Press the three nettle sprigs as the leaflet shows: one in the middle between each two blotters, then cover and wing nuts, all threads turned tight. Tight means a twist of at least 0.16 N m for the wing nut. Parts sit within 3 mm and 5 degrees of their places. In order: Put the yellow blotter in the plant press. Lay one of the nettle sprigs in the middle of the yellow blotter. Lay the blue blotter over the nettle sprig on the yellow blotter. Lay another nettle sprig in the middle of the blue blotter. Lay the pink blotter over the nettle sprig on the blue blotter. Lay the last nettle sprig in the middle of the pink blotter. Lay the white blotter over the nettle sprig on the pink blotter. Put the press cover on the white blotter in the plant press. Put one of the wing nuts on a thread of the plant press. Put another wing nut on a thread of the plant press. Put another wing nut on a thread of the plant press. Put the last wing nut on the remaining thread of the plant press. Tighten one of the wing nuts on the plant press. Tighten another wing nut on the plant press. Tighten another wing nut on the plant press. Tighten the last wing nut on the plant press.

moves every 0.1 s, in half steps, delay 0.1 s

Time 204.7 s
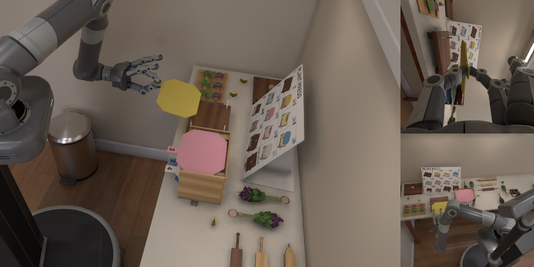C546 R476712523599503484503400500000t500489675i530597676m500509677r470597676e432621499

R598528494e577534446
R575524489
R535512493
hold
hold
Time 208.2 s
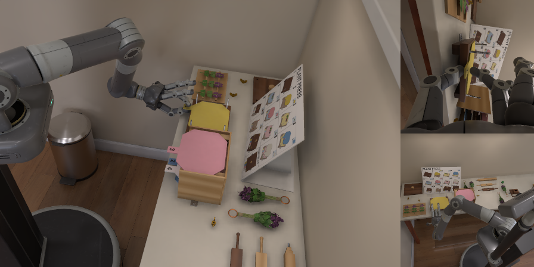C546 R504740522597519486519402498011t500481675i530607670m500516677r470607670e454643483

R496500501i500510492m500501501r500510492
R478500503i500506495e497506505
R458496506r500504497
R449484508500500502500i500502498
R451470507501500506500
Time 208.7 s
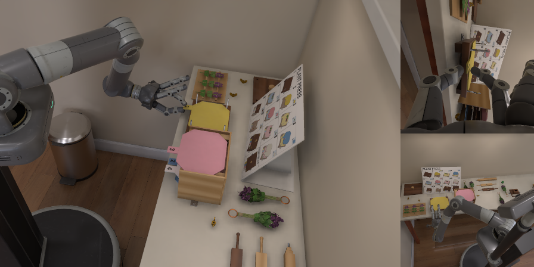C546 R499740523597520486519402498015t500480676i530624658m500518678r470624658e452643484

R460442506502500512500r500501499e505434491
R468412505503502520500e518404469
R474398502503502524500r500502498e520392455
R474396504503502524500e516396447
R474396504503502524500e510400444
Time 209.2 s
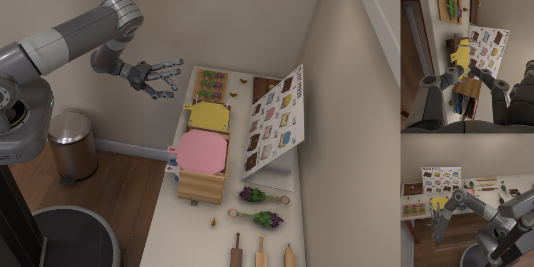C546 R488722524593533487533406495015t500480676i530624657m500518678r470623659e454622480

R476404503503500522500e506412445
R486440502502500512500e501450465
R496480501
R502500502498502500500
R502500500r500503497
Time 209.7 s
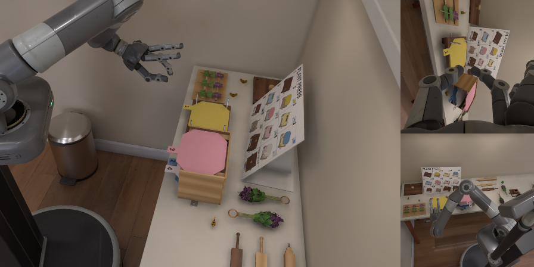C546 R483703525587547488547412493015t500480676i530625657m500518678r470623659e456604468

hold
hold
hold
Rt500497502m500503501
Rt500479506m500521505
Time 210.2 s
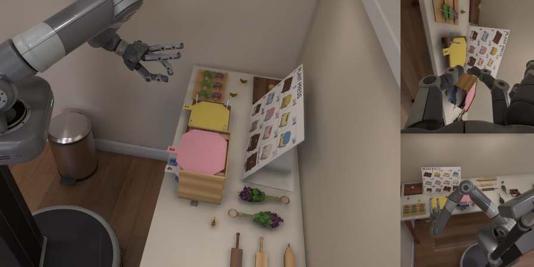C546 R483703525587547487546412494015t500480676i530625657m500518678r470622659e455604469

Rt500458507m500547506
Rt500439501m500558501
R500500500t500446496m500553495
Rm500533493
Rt500481494
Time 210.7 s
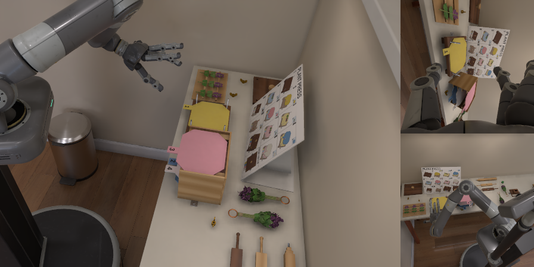C546 R483703525587547487546412494136t500421681i530625657m500581682r470622659e455604469

Rt500488496
hold
R514508514505496505500t500505499m500492500r500502498
R540526539514486512500t500512500m500489500
R556532550514478516500m500489499e556546439
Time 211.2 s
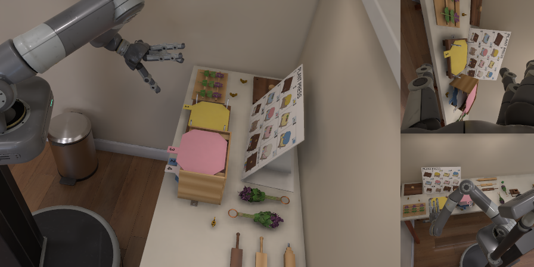C546 R485705528586549491549413493152t500411677i530625657m500585679r470622659e456605468

R550522551508470515500t500508498m500490499e549538436
R537510547500466512500t500507499m500490500e536526444
R526506539492464511500t500507499m500488500e527518452
R523502533487464510500t500507500m500488500e520510459
R520500529487466508500t500507500m500489500e515506465
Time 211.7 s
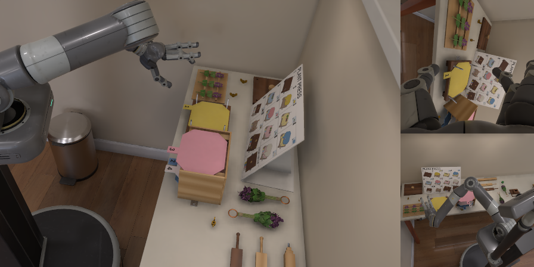C546 R496710541578561513560421509120t500424676i530625657m500568678r470621660e467614454

R518502526485468508500t500508500m500489500e512504470
R517502522481468509500t500508500m500488500e510502472
R519502519481470507500t500509500m500488500e507502481
R517504518481470507500t500509500m500488497e506502485
R517504518479472509500t500509500m500488491e506504485
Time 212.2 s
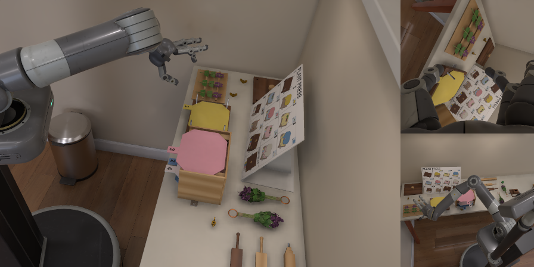C546 R501711548568569523558429540093t500435676i530625657m500551678r470621660e470615447

R516504516477472509500t500509500m500488486
R516506514477472507500t500510500m500488485
R516508514479474507500t500510500m500489490
R518508514477474507500t500509498m500490495
R518510514477474507500t500511491m500491499
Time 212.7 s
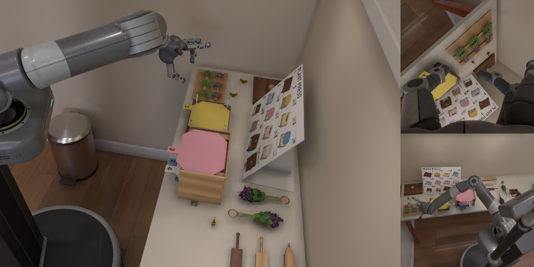C546 R505713552558578523550444566064t500446676i530625657m500533662r470621660e471616447

R518512512477474509500t500512486m500488499e503526510
R520512509475474510500t500512484m500495500
R522512509475476508500t500511488m500495500
R518514512475476508500t500509494m500497500
R518514512475476508500t500507498
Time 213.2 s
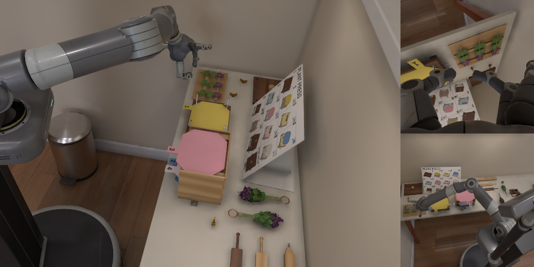C546 R511717555545588515533469589032t500466658i530625657m500521660r470621660e471622451

R522516509475476508500t500506500
R523518507475476508500t500505501
R522518509475476508500t500506500
R515514508481482507500t500505500
R507506503490492503500t500505500
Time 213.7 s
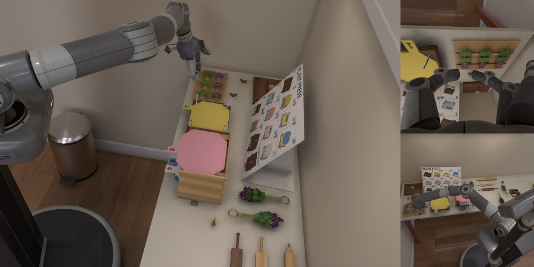C546 R516722557535594502513494599022t500474658i530625657m500519660r470621660e467632463

Rt500500499
Rt500502499i500498502m500495498r500502498
Rt500503500i500501500m500500501r500503497
R502522500t500503499i500499501m500497498r500502498
R502558500t500502501i500500499m500502501r500505496
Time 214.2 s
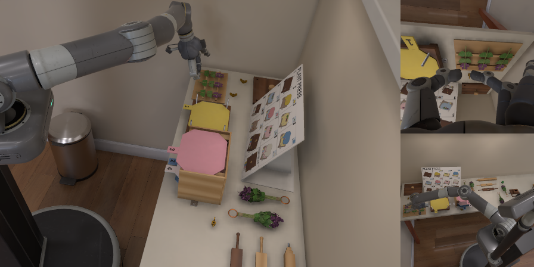C546 R517723558534594500511496599016t500478657i530625657m500517660r470621661e466633465

R502582500
R502586500i500504496
R500570498i500503497r500501499
R500546498i500503497m500501500
R500532500i500503497
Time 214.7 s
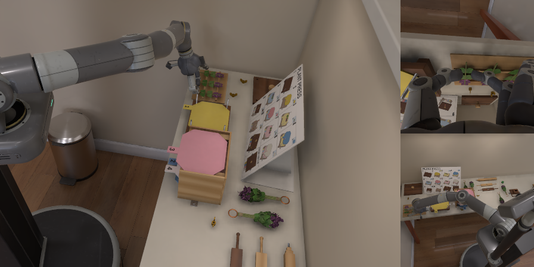C546 R517743557534594500511496599016t500479658i530620661m500518660r470625657e464645469

R500528500i500503497
R498522500i500503497
R500510500
Ri500503497
Ri500504497
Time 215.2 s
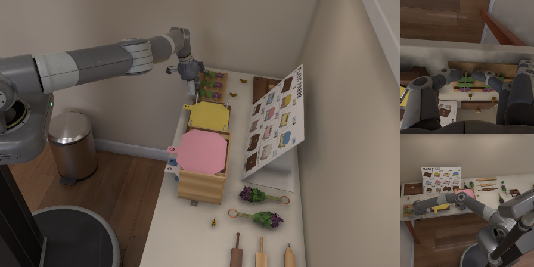C546 R517748557534594500511496599017t500479658i530617663m500519660r470625657e463649470

hold
Rt500505500i500508493m500495500
hold
Rt500505499m500495500
Rt500504500m500495500
Rt500504500m500495500
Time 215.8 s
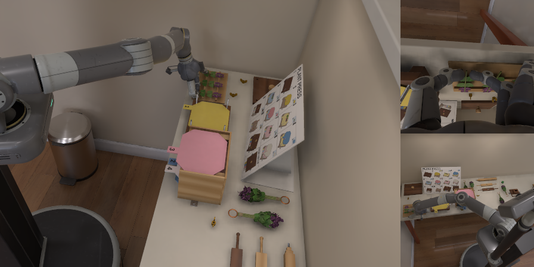C546 R517748557534594500511496599009t500482658i530621660m500515660r470625657e463649470

Rm500495500
Rt500504500m500495500
Rt500504499
Rt500505499
Rt500501498i500502498m500497498r500499501
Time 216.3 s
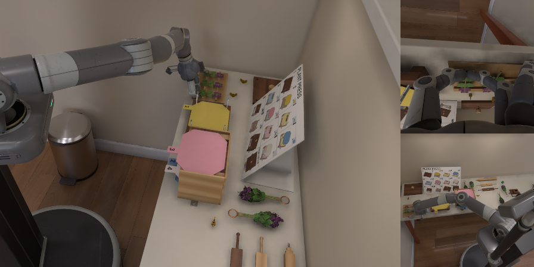C546 R517748557534594500511496599000t500487659i530622660m500508660r470625657e463649470

R498496500t500503498i500499501m500494497r500495505e501502496
R498490500i500495504r500493506e503500493
R500486498i500493505r500492507
R500484500i500493505r500492506
R500472500i500493505
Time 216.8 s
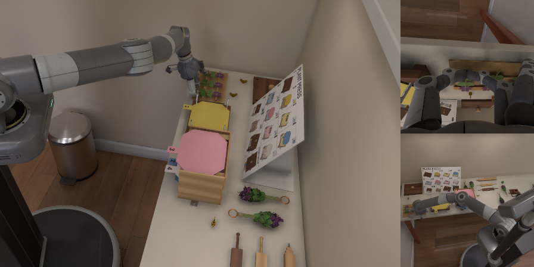C546 R517746557534594500511496599000t500488658i530617664m500507660r470617664e464648469

R500454500i500492505r500496503
R500440498i500492505r500495503
R500432500i500494504
R500430500i500494503r500498501
R500428500r500497502
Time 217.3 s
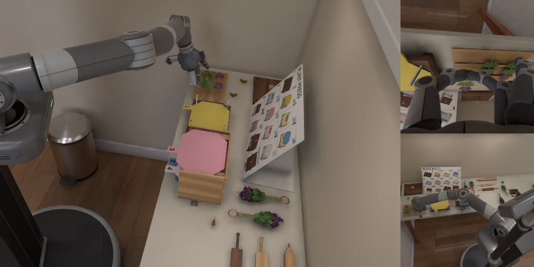C546 R517733557535594500511496599000t500488658i530606671m500507660r470609670e465640467

R506442499502508500500r500496502
R516466500508522501500i500498501
R520482499512530502500
R522484497514532502500r500496502
R521482493512532502500r500496502
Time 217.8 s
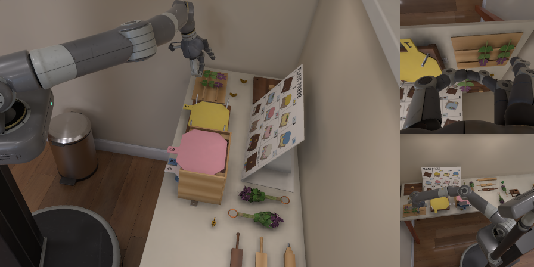C546 R519721557534594501521492597000t500488658i530601673m500507660r470604672e466633465

R519480493512532502500
R517480493512532502500
R516480487511532504500
R514480486511532506500
R512478486511532506500
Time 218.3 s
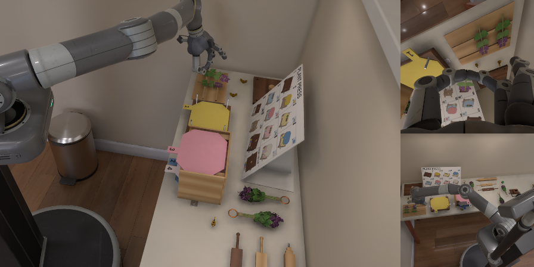C546 R525715556532595502551481584000t500488658i530600674m500507660r470600674e466630464

R512478484509532507500
R511480480509534507500
R509482476507534507500
R508482473507532507500e510496484
R508484473507532509500e510498482
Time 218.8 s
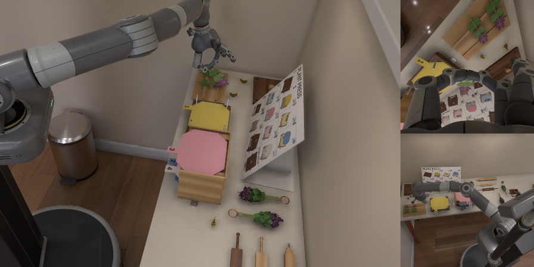C546 R528710551527596502576478561000t500488658i530600674m500507660r470600674e467627462

R508486469505534509500
R507488465503534510500
R504492461501532510500
R504496459501532510500
R505500455501534510500
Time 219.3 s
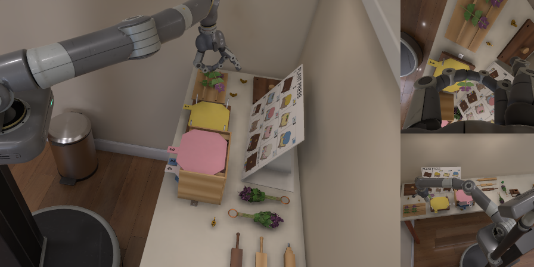C546 R530706542519598499593482533000t500488658i530600674m500507660r470600674e469625457

R505506453499534510500
R504512447497532510500
R504518445496532511500
R505524441494534511500
R505538453495526507500
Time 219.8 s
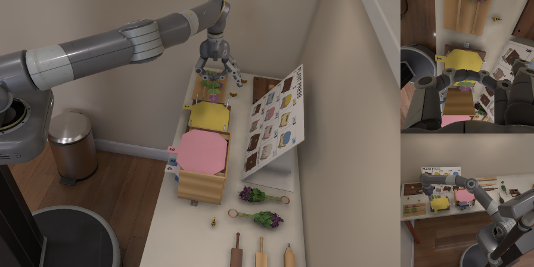C546 R531708527507600494600492498000t500488658i530600674m500507660r470600674e471624450

R501556478
R499568494
R500572500
R500554502500500500500
R500524500
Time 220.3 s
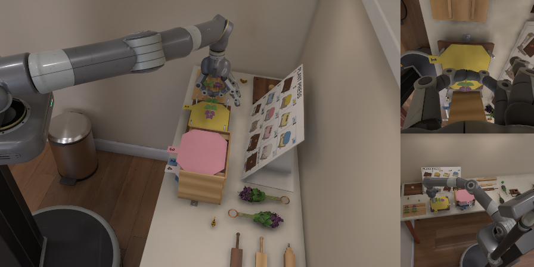C546 R531722521503600491599495486000t500488658i530600674m500507660r470600674e473632449

hold
hold
R500498500
hold
R500502500
R500518500
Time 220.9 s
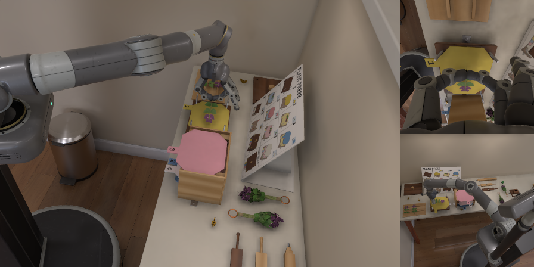C546 R531727521503600491599496486000t500488658i530600674m500507660r470600674e473633449

R500536500
R498544500
R498542500
R500532500
R500522500
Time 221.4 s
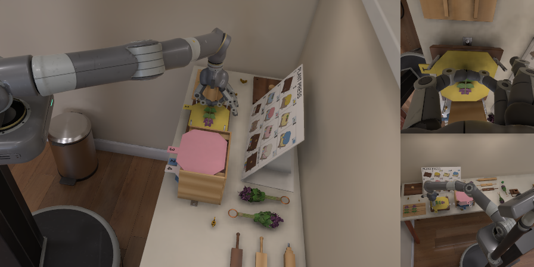C546 R531736521503600491599496486000t500488658i530600674m500507660r470600674e473639451

R500510500500500500500
hold
R500500500
hold
Rt500502499i500507496m500497498r500507496
R500498500t500501499i500515491m500500499r500515491
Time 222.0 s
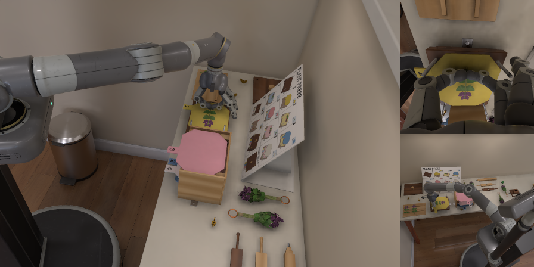C546 R531739521503600491599496486000t500488658i530600674m500507660r470600674e472641452

R500496500t500496500i500518488m500505500r500516490
R500492500t500490501i500515489m500511500r500515489
R500484500t500491501i500511492r500511491
R500464500t500494500i500507495
R500444500i500504497r500505496
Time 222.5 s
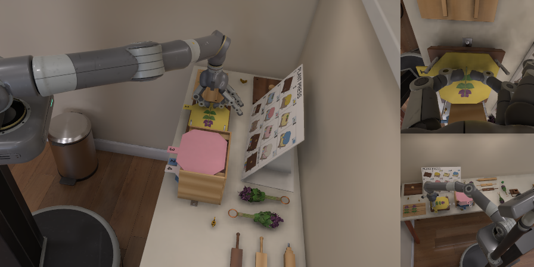C546 R531736521503600491599496486013t500480659i530622659m500517660r470621660e472640451

R500422498i500501499
R500406498
R500398500i500501499
R500406500i500503497
R500444500
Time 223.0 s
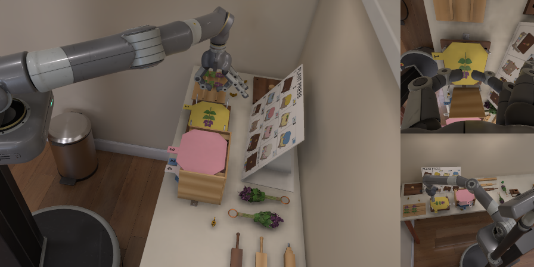C546 R531712521504600491599495486016t500479658i530622659m500519660r470624657e472626448

R500484500
R500502500
hold
hold
Rt500492508m500508507
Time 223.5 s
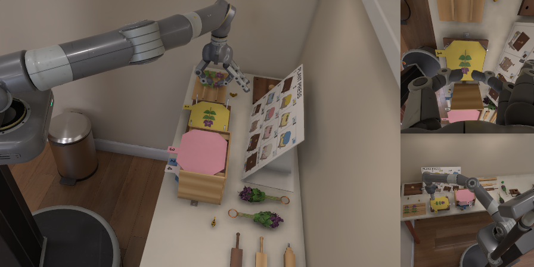C546 R531708521503600491599496486016t500479658i530622659m500519660r470624657e472623448

R500500500t500472519m500530518
Rt500445521m500549520
Rt500439511m500557511
Rt500455502
Rt500476497m500527497
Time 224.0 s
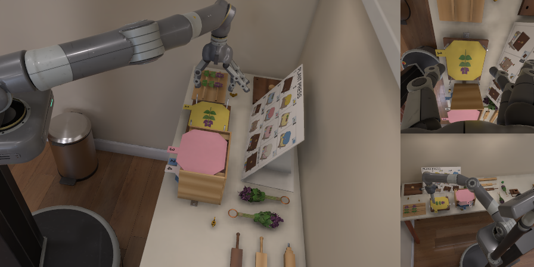C546 R531708521503600491599496486122t500427680i530622659m500572681r470624657e472623448

Rt500487496
hold
R494500503498502498500t500500498i500502498m500497499
R468504519492510489500t500510499m500488499
R437506536487518482500t500511500
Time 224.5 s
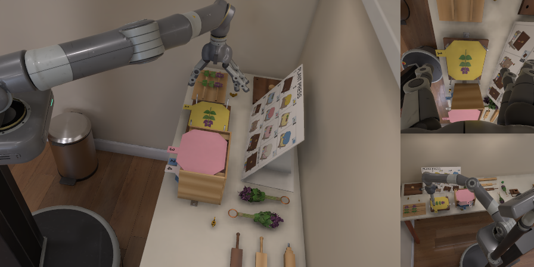C546 R530708521504599489599494484152t500411676i530622659m500588679r470624657e472623449

R419510538484520476500t500511499i500503497m500490499
R416518531482520474500t500508500m500488500
R414526521480518475500t500507499m500487500
R411530513480514475500t500506500m500487500
R409536501480512473500t500506500m500488500e462488558
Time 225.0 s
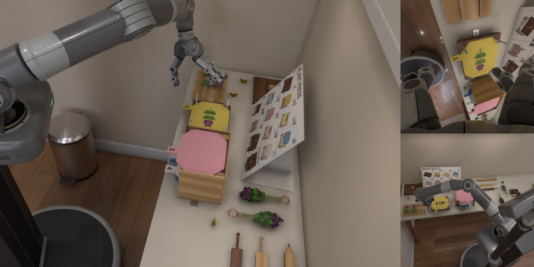C546 R508713529524593471590468470119t500425676i530621660m500568678r470624657e464613460

R409542489480508471500t500507500m500487500
R414546476480504471500t500508500m500487500
R416550464481502470500t500509500m500488500
R422552449481498470500t500509500m500488500
R430550437483494470500t500509500m500488500e463510548
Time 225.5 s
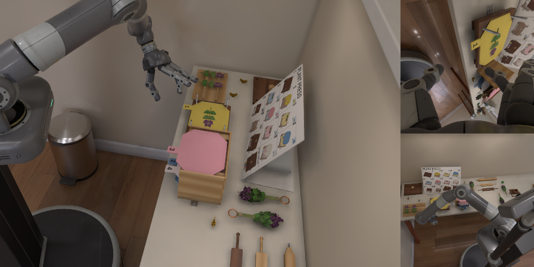C546 R484726522547576454574438474092t500435676i530621660m500550678r470624657e452610476

R441546426487490470500t500510500m500488500
R449544416487488470500t500510500m500488500
R460540409490486471500t500510500m500488500
R472536405492484471500t500511500m500488500e471524535
R483528399496482470500t500511500m500488500e472530532
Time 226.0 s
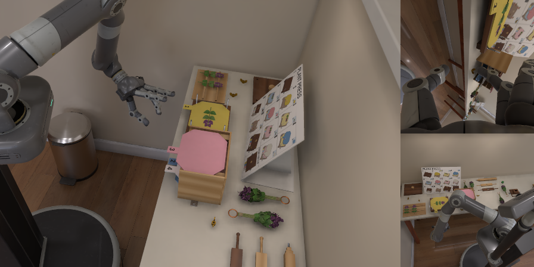C546 R471737500572553454554417490061t500448676i530621660m500532678r470624657e442613489

R493522396498480472500t500512500m500488500e469534535
R501516395498480472500t500512500m500495500e469540535
R509510396500480474500t500512500m500495500e470552533
R519506396502478473500t500513500e470560533
R525500395504478475500t500513500e468572531
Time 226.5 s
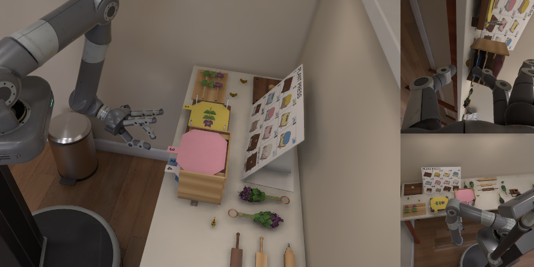C546 R472741471591530470531405499034t500464676i530621660m500521678r470624657e433623498

R529494397506480475500t500513500e470582527
R531492407507482477500t500502499i500503497m500496499
R520494444504488485500t500503498i500500499m500492497r500494505
R506498483t500502500i500504496m500499500r500501500
Rt500505499i500503497m500498499r500499501
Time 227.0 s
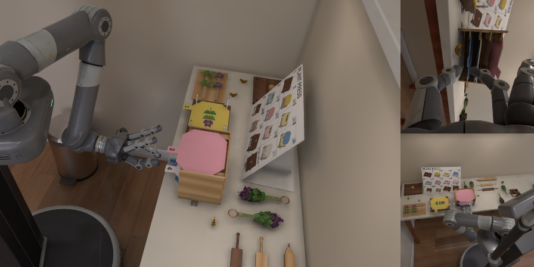C546 R479740450598514487514401498017t500475675i530619662m500515676r470622659e425643504

Rt500506499i500501499m500497499r500493505
R506500499t500503500i500506495m500503501r500502498
R526502496t500501500m500501500r500502498
R547504493t500500501i500508493m500505502r500506495e541494478
R553504492i500504497
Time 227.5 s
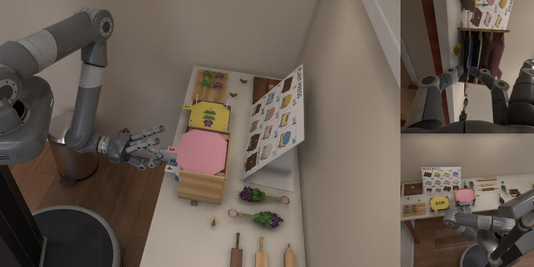C546 R482740449598513486513401498013t500479675i530622659m500516677r470623658e427644504

R549502493
R538500496
R528500496
R514500498
R504498499
